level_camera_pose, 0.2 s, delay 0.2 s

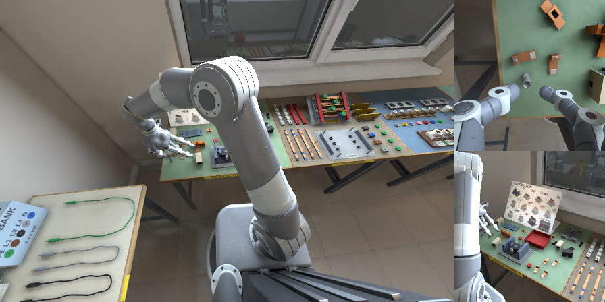R -292 634 410, 8 100 0, 99 -8 7, 28, tips 0 -26 176, 30 125 157, 0 25 178, -30 123 159. Base. Head -3 56. Camera 703, 0 83 56, 100 0 0
R427659352508600500599492507028t500500500i500500500m500500500r500500500 B500500500 E500500

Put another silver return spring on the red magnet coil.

R427664353507600500600493507019t500504499i500499501m500494500r500501499
